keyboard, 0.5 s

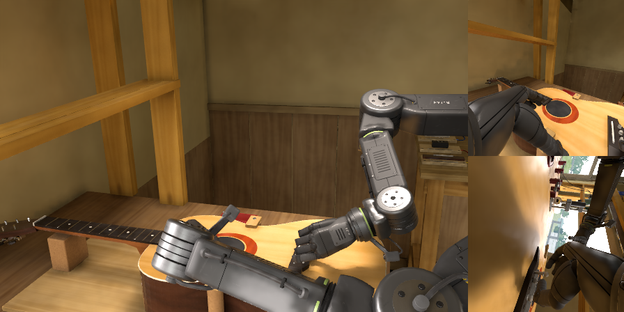R 112 467 778, -62 56 55, -71 -10 -70, 12, tips 14 22 91, 14 57 92, 5 36 62, -8 35 54, -18 33 49. L -43 403 707, 50 68 53, 61 16 -78, 81, tips 13 10 103, 18 -89 104, 3 -90 105, -11 -90 102, -24 -88 86. Base. Camera 1479, -1 32 95, 100 4 0

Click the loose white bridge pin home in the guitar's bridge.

R> r17 ring 0 -1 1
